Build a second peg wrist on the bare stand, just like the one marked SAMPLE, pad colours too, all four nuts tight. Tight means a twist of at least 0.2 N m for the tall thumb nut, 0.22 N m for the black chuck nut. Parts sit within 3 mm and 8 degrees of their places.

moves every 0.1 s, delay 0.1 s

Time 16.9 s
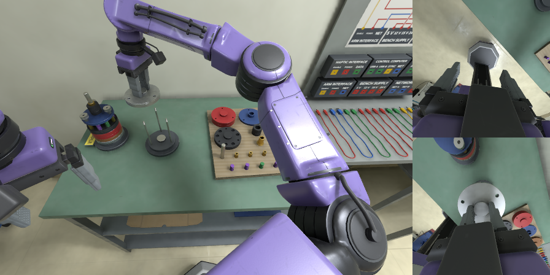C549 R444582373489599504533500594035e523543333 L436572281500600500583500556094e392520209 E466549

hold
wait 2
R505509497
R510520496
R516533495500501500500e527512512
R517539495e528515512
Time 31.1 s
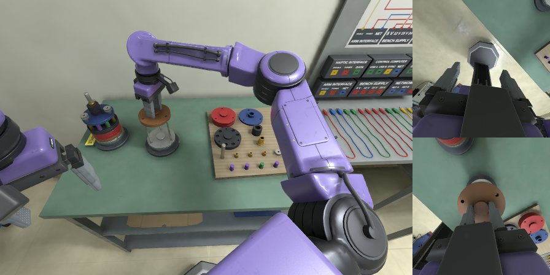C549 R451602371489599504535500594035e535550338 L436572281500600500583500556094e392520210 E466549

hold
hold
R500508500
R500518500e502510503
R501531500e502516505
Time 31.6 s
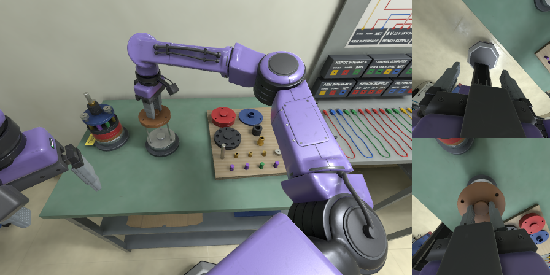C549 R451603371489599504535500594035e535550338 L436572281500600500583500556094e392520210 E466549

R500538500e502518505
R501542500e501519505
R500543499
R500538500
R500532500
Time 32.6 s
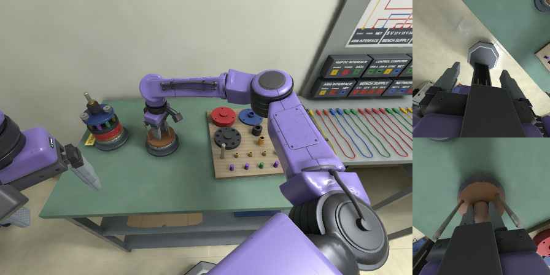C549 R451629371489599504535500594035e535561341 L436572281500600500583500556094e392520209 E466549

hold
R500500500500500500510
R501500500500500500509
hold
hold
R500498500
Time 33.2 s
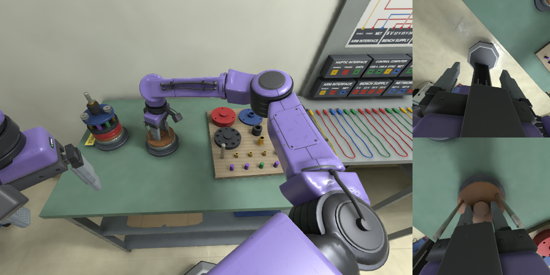C549 R451629371489599504535500594044e535561341 L436572281500600500583500556094e392520210 E466549

R500489500
R500476500e501492499
R500458500e502486498
R500445500
R503437502
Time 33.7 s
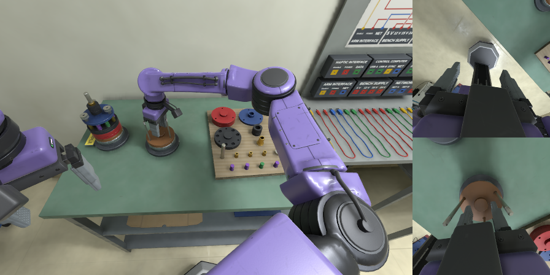C549 R451623371489599504535500594044e535559341 L436572281500600500583500556094e392520210 E466549

R510441504
R527460514500501500500e520486498
R544482523500502500504e534498501
R557501530e543508503
R561510532499502500500e543511502
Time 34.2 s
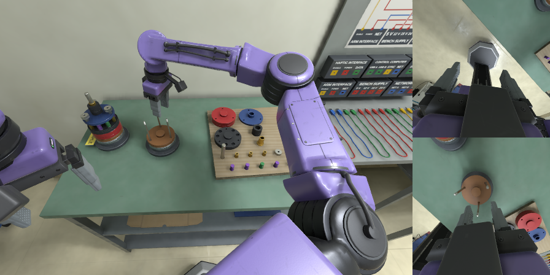C549 R459602376489599505536499593044e542551339 L436572281500600500583500556094e392521210 E466549

R560515531499502499500e541514500
R559518530500503499500
R558519530500503499500
R558521530500503500500
R558523530
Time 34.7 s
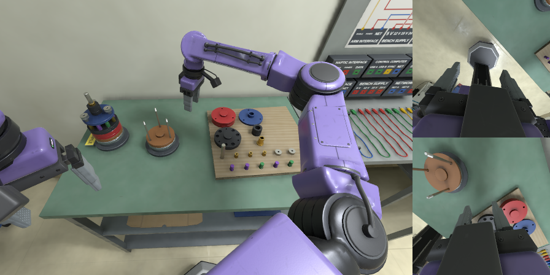C549 R485608389489599505539500592048e560556339 L436572281500600500583500556094e392520210 E466549

R557525529500502500500e526515495
R554526528500502499500e522517495
R549527525500503499500
R539524520
R528519514
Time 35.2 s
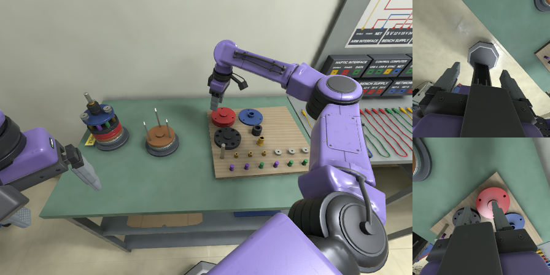C549 R509619401490599504542500591048e571563337 L436572281500600500583500556094e392521210 E466549

R515510508
R506504503
hold
hold
hold
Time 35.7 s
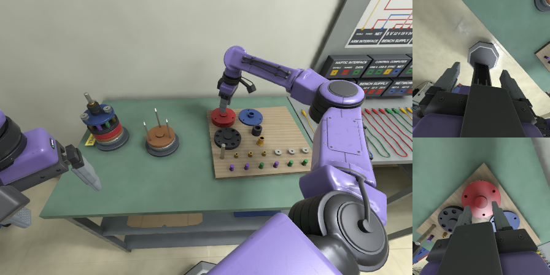C549 R516624405490599505543500590048e573565336 L436572281500600500583500556094e392521210 E466549

R500500500
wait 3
R500511499
R500521499
R500528499
R499525500
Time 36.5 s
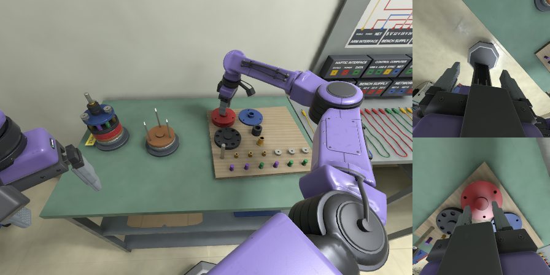C549 R516628405490599505543500590048e573565336 L436572281500600500583500556094e392521210 E466549

R500517500
R500508500
hold
hold
R500500500500500500478
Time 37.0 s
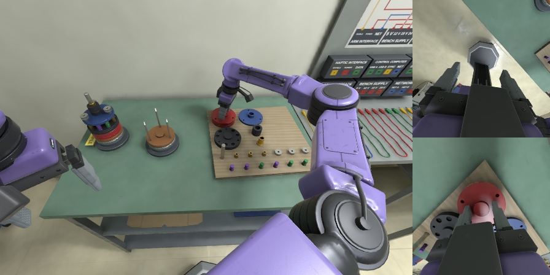C549 R516634405490599505543500590048e572567337 L436572281500600500583500556094e392521210 E466549

hold
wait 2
R500498500
R498489499
R494478497
R482464492500499501500e497490500
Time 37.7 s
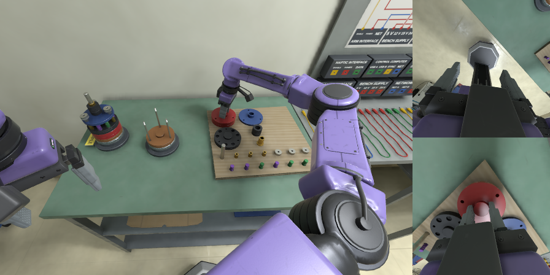C549 R516633405490599504543500590035e572567336 L436572281500600500583500556094e392520209 E466549

R470454485500498501500e493487501
R459451479e488487503
R453453477500497500500e482483504
R449457476
R448460475500497500500
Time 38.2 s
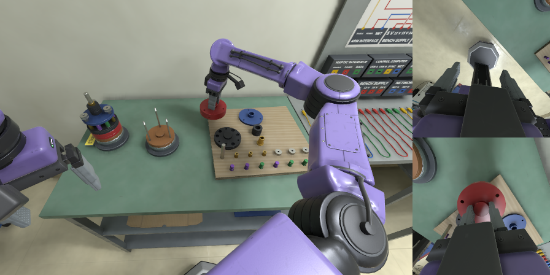C549 R501614398490599504541500591035e569561337 L436572281500600500583500556094e392520209 E466549

R447461474
R447463473501497500500
R446465473e465483502
R445468473500497501500
R444471472500498501500
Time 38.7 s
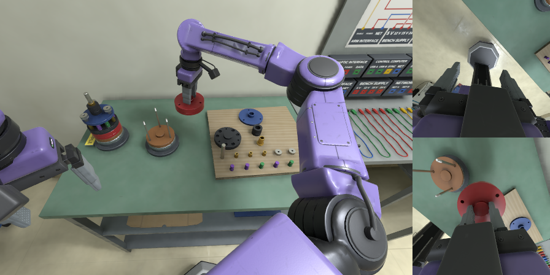C549 R478599387490599504537500593035e555552339 L436572281500600500583500556094e392520209 E466549

R443474472500498501500
R444478472501498500500e455487495
R447482474500497500500
R457489478
R469493484
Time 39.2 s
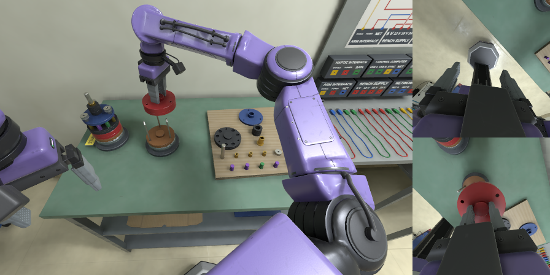C549 R454590375490599503534500594035e536546337 L436572281500600500583500556094e392520210 E466549

R484496491
hold
hold
hold
hold
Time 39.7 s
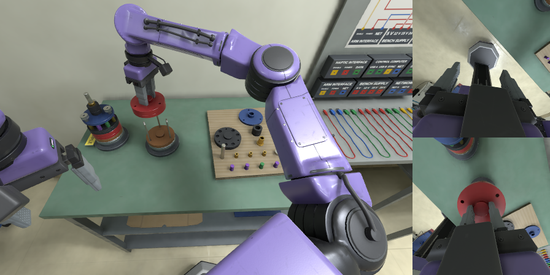C549 R448589372490599503533500594035e529545335 L436572281500600500583500556094e392520209 E466549

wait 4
R505507498
R508515497
R509522496
R507520497e510509505
R504517498e506511505
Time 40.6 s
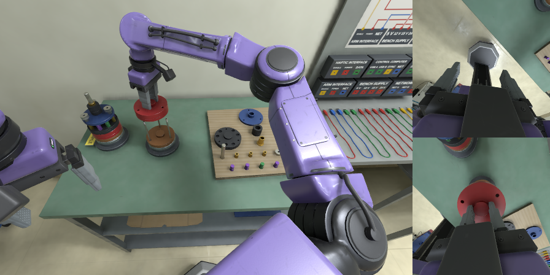C549 R450594371489599504533500594035e533546337 L436572281500600500583500556094e392520209 E466549

R501512499e503508503
R500507499
hold
hold
hold
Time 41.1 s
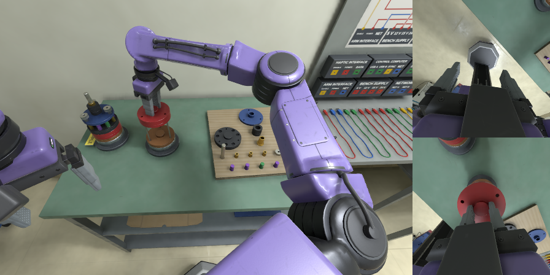C549 R450600371490599503533500594035e534549338 L436572281500600500583500556094e392520209 E466549

R501508500
R501520500
R501535500
R500541499e502517505
R500542499e502519505
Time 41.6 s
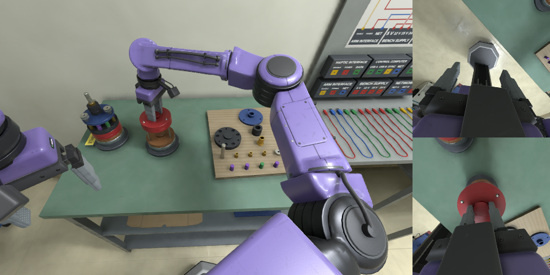C549 R451608371490599503534500594035e535551339 L436572281500600500583500556094e392520209 E466549

R500538499e501517504
R501528499e500512503
R501519499e500509502
hold
R500502499
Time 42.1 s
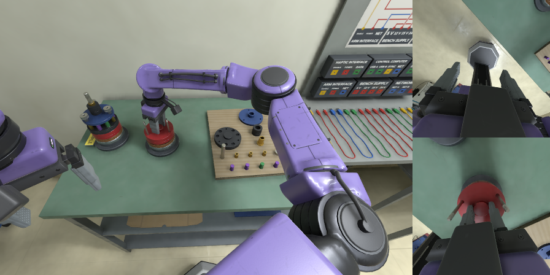C549 R451623371490599503533500594035e535558340 L436572281500600500583500556094e392520209 E466549

hold
hold
R500500499500501500510
R500499500500501500509
R501500500
hold
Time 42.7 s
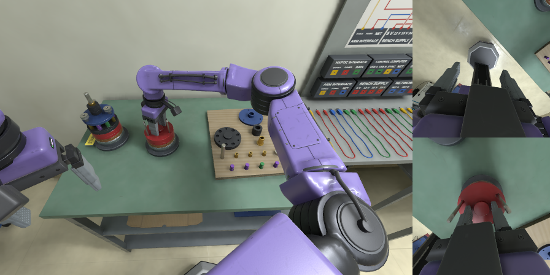C549 R450623371490599504534500594044e534559341 L436572281500600500583500556094e392520210 E466549

R501495500
R500485500
R500470499
R500457499
R504448499e504480495
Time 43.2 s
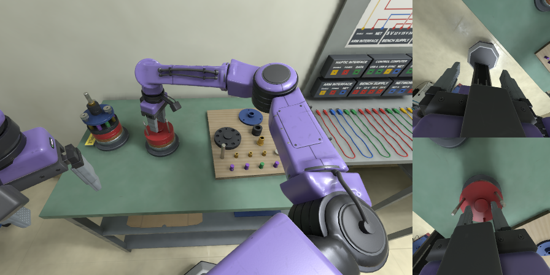C549 R451618371490599503534500594044e535557340 L436572281500600500583500556094e392520209 E466549

R512447500e510481496
R527460501500501500500
R543482502
R556504503500502500504
R561518503500503499500
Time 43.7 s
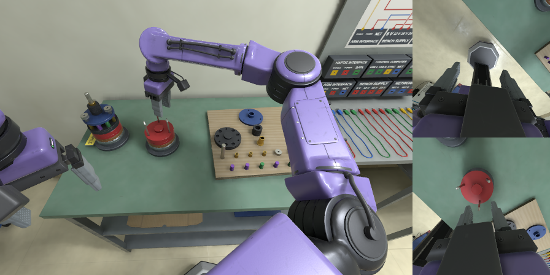C549 R458600372489599504535500594044e543549339 L436572281500600500583500556094e392521210 E466549

R560524503e556516496
R558528502499503499500e553520494
R558530501e552523491
R558530501499503500500
R558530502
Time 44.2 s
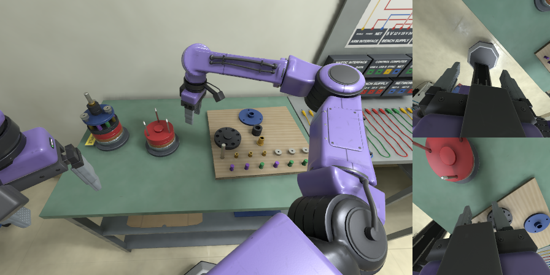C549 R484609373489599505539500592048e567555337 L436572281500600500583500556094e392520210 E466549

R557530502500503500500
R556529502500502499500
R553527501500503499500
R546521501
R535516501
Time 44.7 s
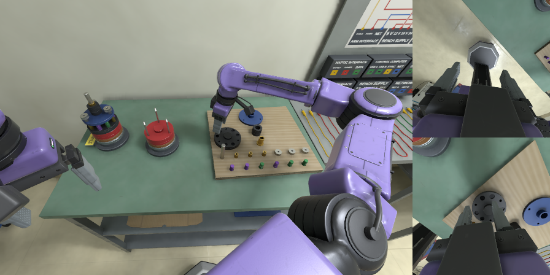C549 R511623374489599505542500591048e587565328 L436572281500600500583500556094e392521210 E466549

R522509501
R511504500
hold
hold
hold
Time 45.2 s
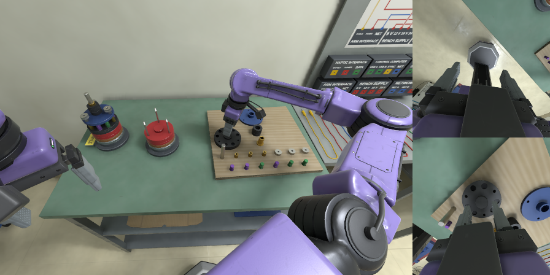C549 R519626374490599505543500590048e593568323 L436572281500600500583500556094e392520210 E466549

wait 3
R500511500
R500521501
R500528500
R500525501
R500516500
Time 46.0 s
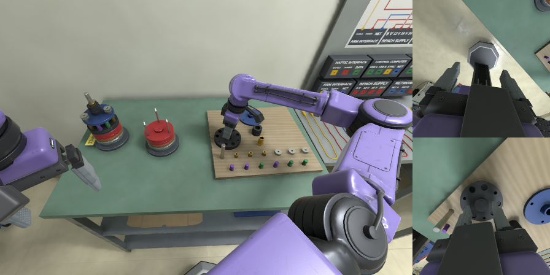C549 R519632374490599505543500590048e593569324 L436572281500600500583500556094e392520210 E466549

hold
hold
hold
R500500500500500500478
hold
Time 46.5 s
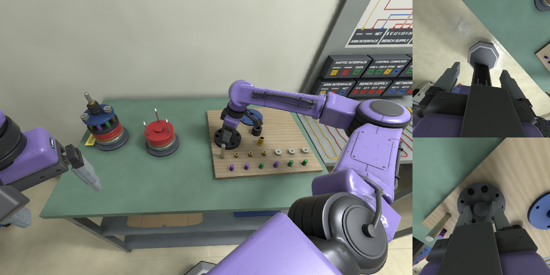C549 R519636374490599505543500590048e592569324 L436572281500600500583500556094e392520210 E466549

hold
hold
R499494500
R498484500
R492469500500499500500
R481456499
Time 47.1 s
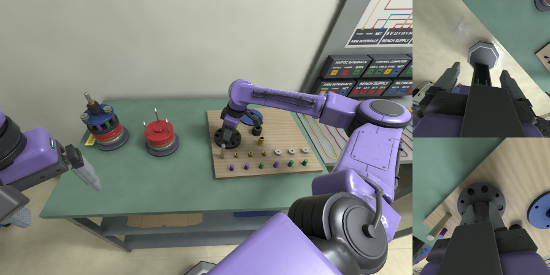C549 R519635374490599505543500590035e592569324 L436572281500600500583500556094e392520210 E466549

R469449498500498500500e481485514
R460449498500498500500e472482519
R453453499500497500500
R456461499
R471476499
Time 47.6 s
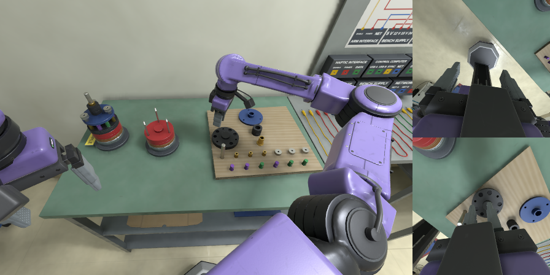C549 R506614374490599505540500591026e584562330 L436572281500600500583500556094e392520210 E466549

hold
hold
hold
R508504500500500500522 B500500500
R515509500500499500500
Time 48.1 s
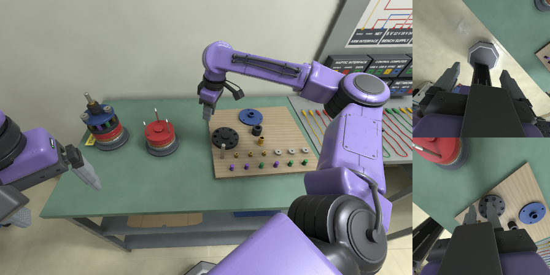C549 R498608373490599505540500592026e578558332 L436572281500600500583500556094e392520210 E466549

R524520501
R530530501500498500500
R532537501500498500500
R531537501500498500500
R524531501
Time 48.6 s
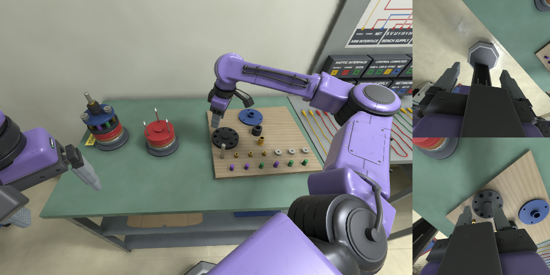C549 R508617374489599505538500593048e586563328 L436572281500600500583500556094e392520210 E466549

R517522500500499500500
R509512500
hold
hold
hold
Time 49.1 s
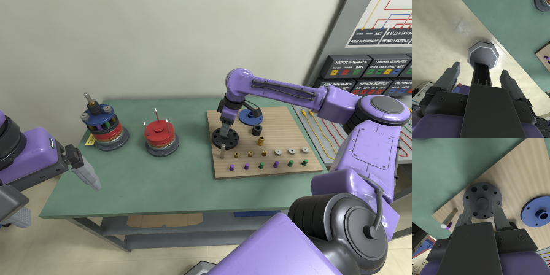C549 R515626374489599504536500593048e591567325 L436572281500600500583500556094e392520210 E466549

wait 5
R500500500
hold
hold
R501511500
R503521500
R503527500
R503525500
R501516500
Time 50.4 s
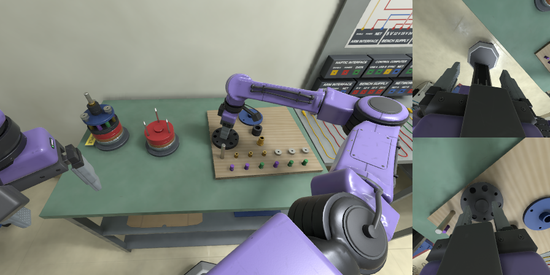C549 R516632374490599504536500593048e591568325 L436572281500600500583500556094e392520210 E466549

hold
hold
hold
R500500500500500500478
hold
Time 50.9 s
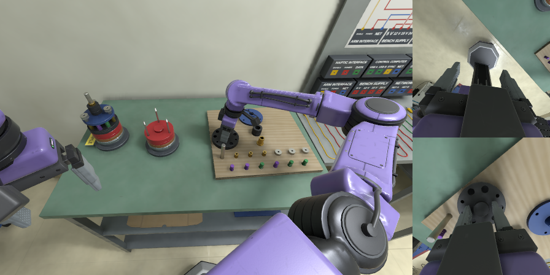C549 R516636374489599504536500593048e591569325 L436572281500600500583500556094e392520210 E466549

hold
hold
R499494500
R498484500
R492469500
R483457499
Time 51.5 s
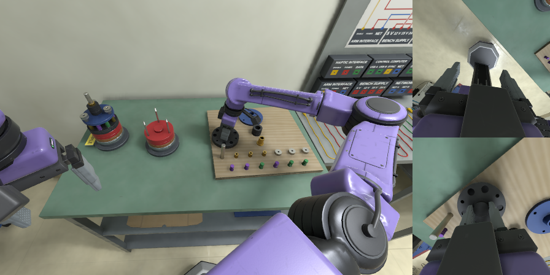C549 R516633374489599504536500593035e591568325 L436572281500600500583500556094e392520209 E466549

R471449499e483487512
R462448499500499500500e473481517
R455451498e467480519
R451454499e462474518
R448457498500499501500e458475517
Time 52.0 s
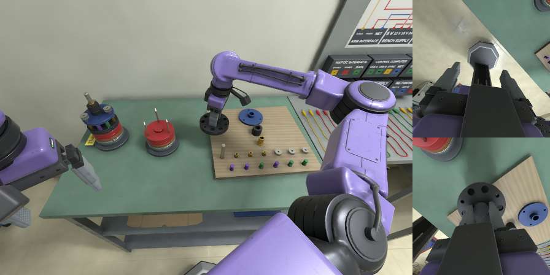C549 R502612374490599504536500593035e583562330 L436572281500600500583500556094e392520209 E466549

R446460498
R444463498
R442466498
R441469498500499500500
R439473498e442484503
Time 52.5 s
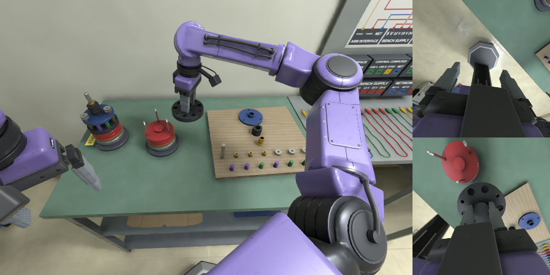C549 R478596373489599503535501594035e562550337 L436572281500600500583500556094e392520210 E466549

R439480498
R440489498501499501500
R448497498
R461504498
R477507499
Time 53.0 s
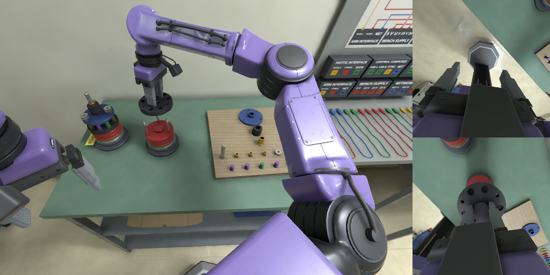C549 R452590372489599503533501594035e536545337 L436572281500600500583500556094e392520210 E466549

R490505501
R498502501
hold
hold
hold
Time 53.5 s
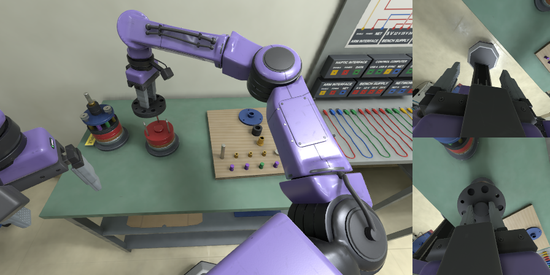C549 R448592372489599504533500594035e530546336 L436572281500600500583500556094e392520210 E466549

hold
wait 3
R504508498
R508517497e511509506
R509523497
R506522499
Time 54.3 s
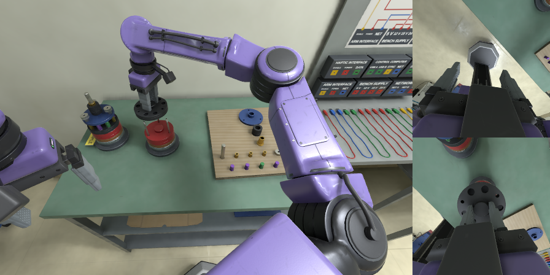C549 R450595372489599504533500594035e532547337 L436572281500600500583500556094e392520210 E466549

R503519499
R501514499
R500508499
hold
hold
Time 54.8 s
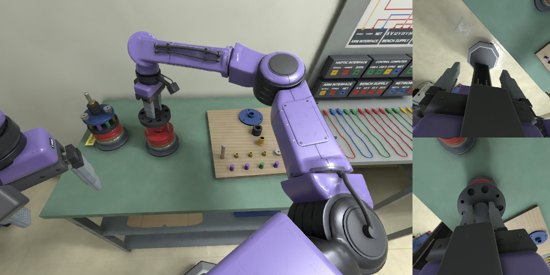C549 R451602371489599504533500594035e535550338 L436572281500600500583500556094e392520210 E466549

hold
hold
R500506500
R500515500
R500526500
R500532500e502514504
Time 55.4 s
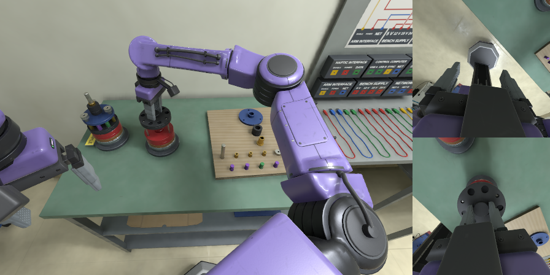C549 R451604372489599504533500594035e535551339 L436572281500600500583500556094e392520210 E466549

R500531500e501515504
R501526499e500513504
R501518499
R500513499
hold
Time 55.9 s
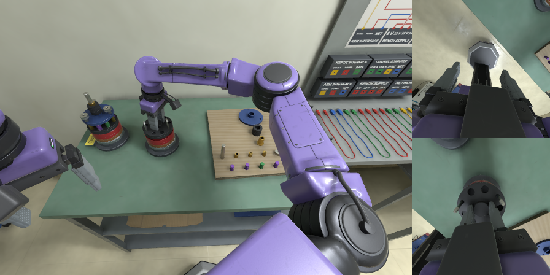C549 R450617371489599504533500594035e535556340 L436572281500600500583500556094e392520209 E466549

R500502500
hold
hold
R500500500500500500510
R500500500500500500509
hold
